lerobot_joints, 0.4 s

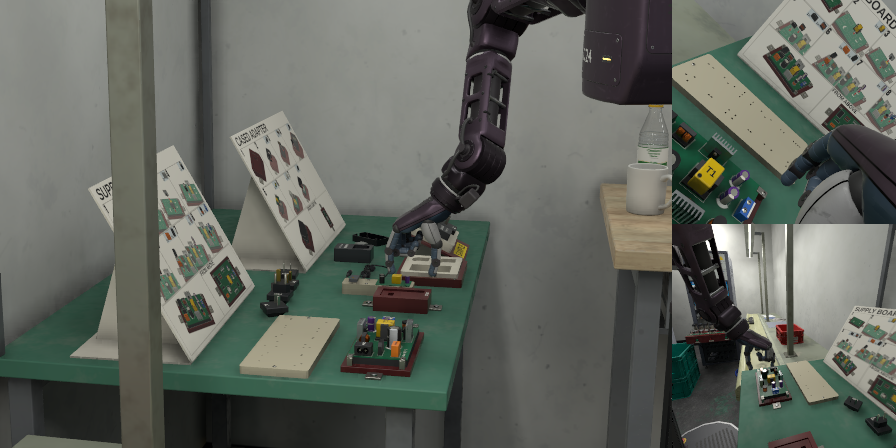R joints 38 83 -111 117 -24 -50 128, 259 -370 123, 1 -1 -100, 94 -34 1, 33, tips 12 8 104, 12 71 106, 5 36 62, -9 33 55, -18 33 50. Torso joints 870. Base. Camera 642 1290 579, -15 -96 -22, -99 15 1
{"j1.pos": 37.8, "j2.pos": 83.4, "j3.pos": -111.0, "j4.pos": 117.3, "j5.pos": -23.6, "j6.pos": -49.6, "j7.pos": 128.2, "grip.pos": 41, "thumb_x.pos": 12.2, "thumb_y.pos": 7.9, "thumb_z.pos": 104.2, "index_x.pos": 12.4, "index_y.pos": 71.4, "index_z.pos": 105.6, "middle_x.pos": 5.1, "middle_y.pos": 36.4, "middle_z.pos": 62.4, "ring_x.pos": -8.8, "ring_y.pos": 33.4, "ring_z.pos": 55.1, "little_x.pos": -18.0, "little_y.pos": 32.8, "little_z.pos": 50.0, "t1.pos": 870.4, "forward.pos": 0.0, "left.pos": 0.0, "turn_left.pos": 0.0}

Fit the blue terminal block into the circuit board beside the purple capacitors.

{"j1.pos": 37.6, "j2.pos": 85.2, "j3.pos": -110.8, "j4.pos": 120.3, "j5.pos": -23.5, "j6.pos": -50.5, "j7.pos": 127.3, "grip.pos": 43, "thumb_x.pos": 12.3, "thumb_y.pos": 6.6, "thumb_z.pos": 104.1, "index_x.pos": 12.4, "index_y.pos": 72.2, "index_z.pos": 105.5, "middle_x.pos": 5.1, "middle_y.pos": 36.4, "middle_z.pos": 62.5, "ring_x.pos": -8.8, "ring_y.pos": 33.4, "ring_z.pos": 55.1, "little_x.pos": -17.4, "little_y.pos": 32.9, "little_z.pos": 49.6, "t1.pos": 870.4, "forward.pos": 0.0, "left.pos": 0.0, "turn_left.pos": 0.0}
